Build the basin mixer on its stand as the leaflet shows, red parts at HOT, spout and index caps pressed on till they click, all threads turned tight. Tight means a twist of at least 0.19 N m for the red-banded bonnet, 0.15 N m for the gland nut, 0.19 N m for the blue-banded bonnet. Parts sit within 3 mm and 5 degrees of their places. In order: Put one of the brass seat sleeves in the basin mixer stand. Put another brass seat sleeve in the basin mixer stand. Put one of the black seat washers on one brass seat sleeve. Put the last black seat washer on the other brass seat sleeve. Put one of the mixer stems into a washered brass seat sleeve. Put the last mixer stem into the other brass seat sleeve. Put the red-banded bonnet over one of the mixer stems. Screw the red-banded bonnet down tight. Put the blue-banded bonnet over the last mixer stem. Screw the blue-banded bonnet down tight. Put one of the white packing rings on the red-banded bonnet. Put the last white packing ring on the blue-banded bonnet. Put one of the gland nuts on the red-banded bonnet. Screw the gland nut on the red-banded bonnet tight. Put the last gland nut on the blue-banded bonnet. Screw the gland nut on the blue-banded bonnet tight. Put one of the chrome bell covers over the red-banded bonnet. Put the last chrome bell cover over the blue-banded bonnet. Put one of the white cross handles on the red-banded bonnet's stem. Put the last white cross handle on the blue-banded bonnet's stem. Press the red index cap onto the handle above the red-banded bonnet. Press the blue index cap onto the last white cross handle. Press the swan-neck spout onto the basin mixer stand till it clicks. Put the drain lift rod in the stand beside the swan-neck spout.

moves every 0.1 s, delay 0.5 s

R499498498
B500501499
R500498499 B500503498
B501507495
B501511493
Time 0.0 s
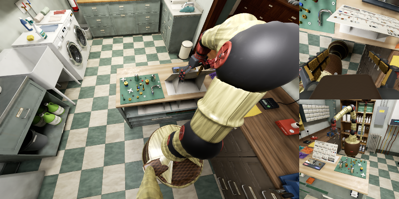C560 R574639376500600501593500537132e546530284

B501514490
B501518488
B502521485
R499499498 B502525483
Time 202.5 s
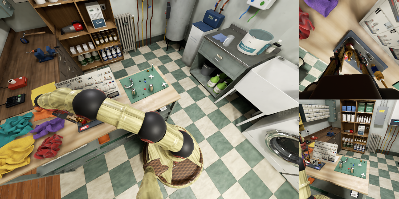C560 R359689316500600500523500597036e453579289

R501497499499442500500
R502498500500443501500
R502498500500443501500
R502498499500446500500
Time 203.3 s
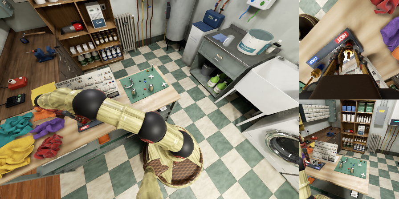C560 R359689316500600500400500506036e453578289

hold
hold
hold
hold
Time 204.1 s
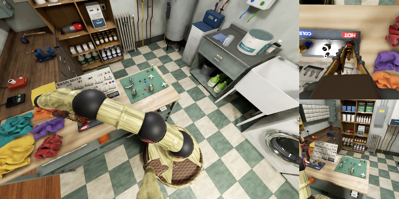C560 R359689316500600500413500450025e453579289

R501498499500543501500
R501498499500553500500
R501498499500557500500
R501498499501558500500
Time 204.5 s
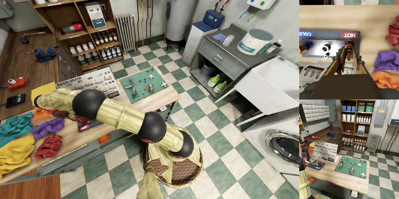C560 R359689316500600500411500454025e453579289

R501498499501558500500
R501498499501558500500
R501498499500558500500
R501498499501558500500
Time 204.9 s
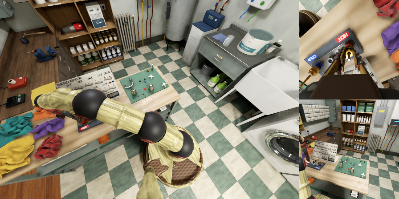C560 R359689316500600500402500520025e453579289

R501498499501558500500
R501498500501557500500
R501498500501557501500
R501498500501558501500
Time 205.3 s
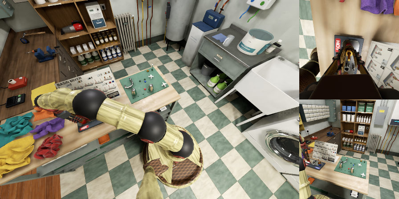C560 R359689316500600500463500593025e453579289

R501498500501558500500
R501498500501558500500
R501498500501558500500
R501498500501558500500
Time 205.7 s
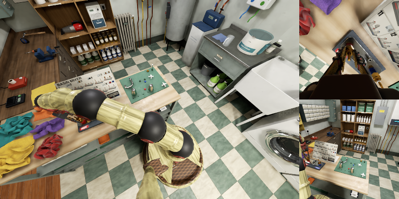C560 R359689316500600500537500593025e453579289

R501498500501557500500
R501498500501557499500
R501498500501558499500
R501498499501558500500
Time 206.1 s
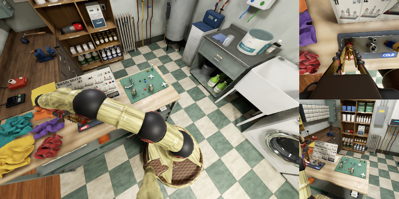C560 R359689316499600499595501531025e453579289

R501498500501557500500
R501498500501554500500
R501498500501543500500
R501498500500529500500
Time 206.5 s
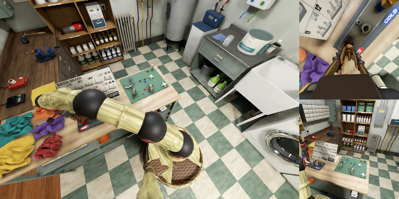C560 R359689316500600500579500438025e453579289

R501498499500514500500
R501498499501504500500
hold
R501498500500500500500
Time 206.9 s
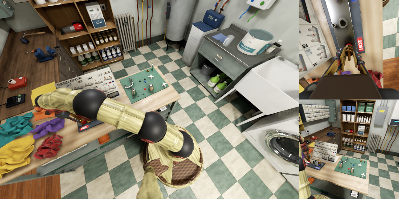C560 R359689316499600500519500402025e453579289

hold
hold
R501498499500499500511
hold
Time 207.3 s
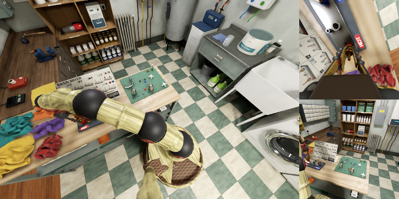C560 R359689316500600500500500400025e453579289

hold
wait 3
R503497500500498500500
R503497500500486500500
R502498500500471500500
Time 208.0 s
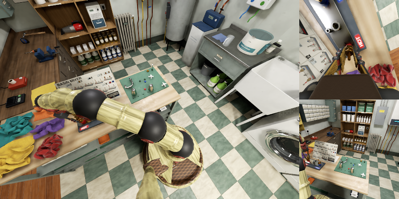C560 R359689316499600500500500400028e453579289

R501499499500457500500
R501498499500447500500
R502498499500443500500
R502497500500442500500
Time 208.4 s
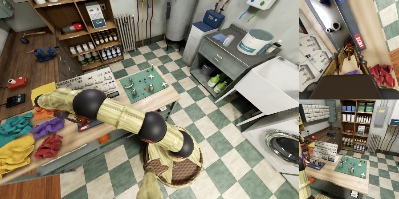C560 R359689316500600500504500400036e453579289

R502498500500442500500
R501498500499443500500
R501498499499443500500
R501498499500442500500
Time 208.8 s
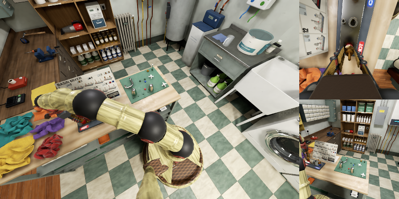C560 R359689316500600500566500425036e453579289

R502498499500442501500
R502498499499443500500
R502497500500443500500
R501498500500442500500
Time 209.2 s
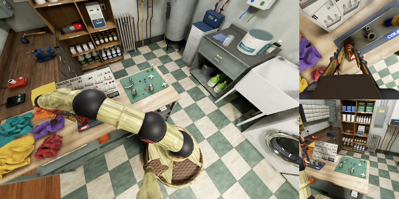C560 R359689316500600500600500502036e453579289

R501498499500442500500
R502498499500442500500
R502498499500442500500
R502498499499443500500
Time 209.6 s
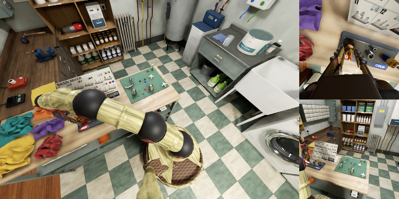C560 R359689316500600500562500578036e453579289

R502498499499443500500
R501498500500442500500
R501498500500442501500
R501498499500443501500
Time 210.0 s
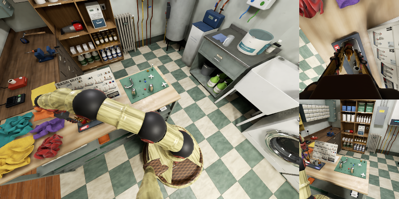C560 R359689316500600500479500598036e453579289

R502498499500443500500
R502498499500446500500
R502498499500458500500
R502497499500471500479
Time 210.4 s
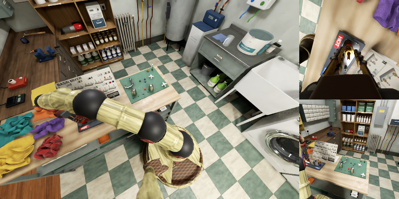C560 R359689316500600500412500547036e453579289

R502497499500485500500
hold
hold
hold
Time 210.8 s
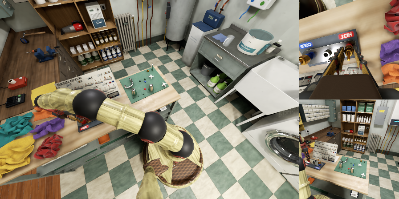C560 R359689316500600500405500468036e453579289

hold
hold
hold
hold
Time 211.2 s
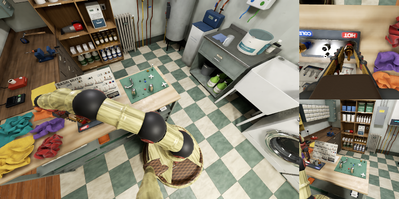C560 R359689316500600500413500450033e453579289

hold
R501498500500502500500
R501498500500513500500
R501498500500526500500
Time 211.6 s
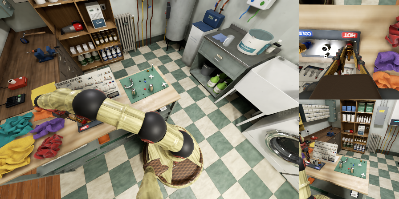C560 R359689316500600500413500450025e453579289

R501498500500540500500
R501498499500550500500
R501498499501554500500
R501498499501555500500
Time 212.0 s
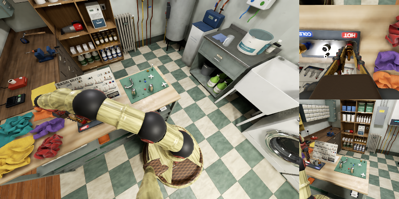C560 R359689316500600500412500453025e453579289

R501498500501555500500
R501498500501554500500
R501498500501554500500
R501498500501555500500
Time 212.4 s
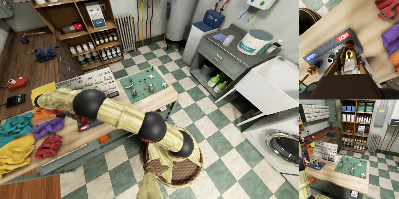C560 R359689316500600500401500515025e453579289

R501498500501555500500
R501498500501555500500
R501498499501554500500
R501498499501554500500
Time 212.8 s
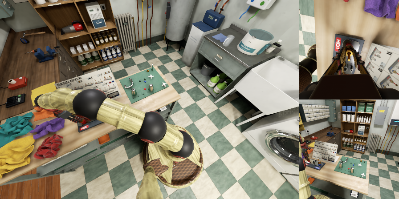C560 R359689316500600500444500583025e453579289

R501498500501554500500
R501498500501551500500
R501498500501540500500
R501498499501527500500
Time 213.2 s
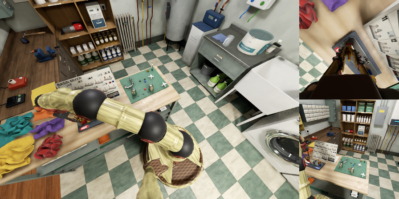C560 R359689316500600500524501597025e453579289

R501498499501515500500
hold
hold
R501498499500507500500
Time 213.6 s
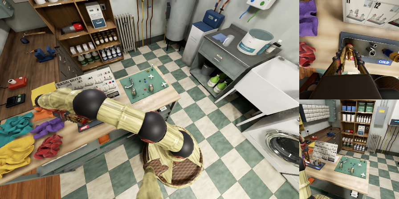C560 R359689316500600500584501554025e453579289

R501498499500512500500
R501498499500513501500
R501498499500511501500
Re493504503
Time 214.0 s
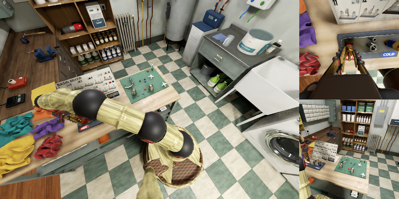C560 R359689316500600500592500539025e453579289

hold
R501498499500502500500
hold
R501498499500502500510
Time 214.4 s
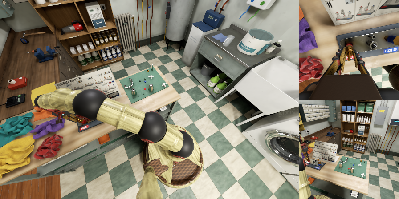C560 R359689316500600500596500527026e453579289

hold
hold
hold
hold
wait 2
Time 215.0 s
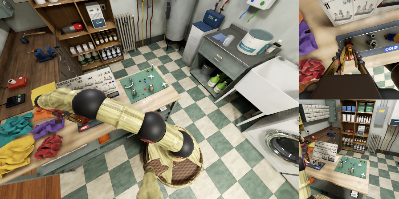C560 R359689316500600500597500524026e453578289

hold
hold
hold
R502498499
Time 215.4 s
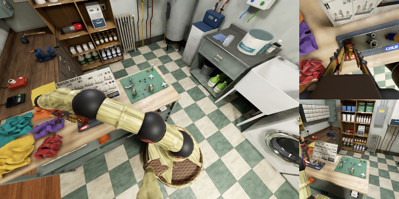C560 R359689316500600500597500523036e453578289

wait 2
R502485500
R502471500
R503457501500499501500
R507451502500497500500
R517454509500494500500
R528464517500491499500
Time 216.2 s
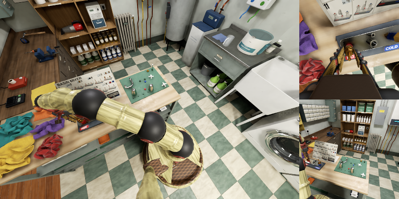C560 R359689316500600500597500523036e453578289

R540475527500489499500
R548482534500487500500
R552490539499487500500
R552495540500487499503
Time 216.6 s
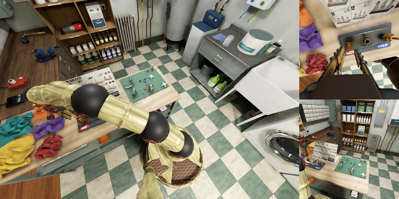C560 R361671317499600500597501526036e458571288

R550500541500487499500
R548502542500487499500
R548505544500486499500
R547506545501486499500
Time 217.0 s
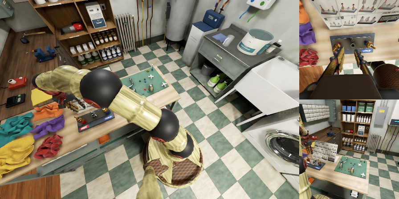C560 R379661330498600500591501542036e470559291

R546507545501487499500
R545508545501487499500
R544508547501487500500
R543509548500487500500
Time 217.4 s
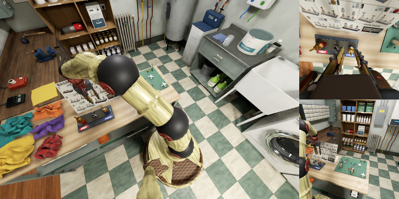C560 R400662348499600499580501559039e482552297

R543510547500487500500
R542511548501487500500
R540510548501487499500
R540510549501487499500
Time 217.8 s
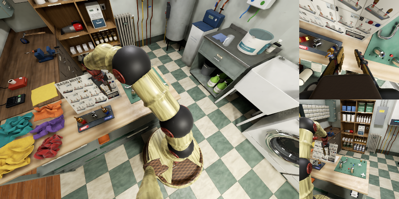C560 R419667368499600500566501575039e490551305

R539511550501487500500
R539511550501487500500
R539510550501487500500
R538510551501487500500
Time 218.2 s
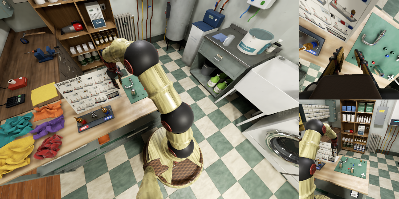C560 R437672389499600499550501586039e496554315

R538510551502487500500
R537510551502487500500
R537509552501487500500
R537509552501487500500
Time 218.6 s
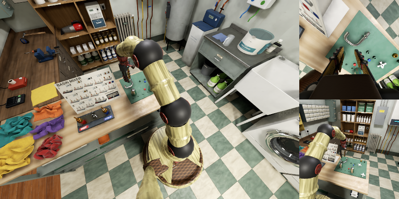C560 R454677411499600499532502595039e501560328

R537508552501486500500
R538506551501487500500
R537505548502488500500
R534503543502489500500
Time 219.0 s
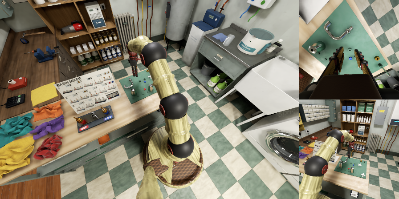C560 R470682433499600499512501599039e506571341

R525501530501492500500
R516499518501495500500
R506498507
hold
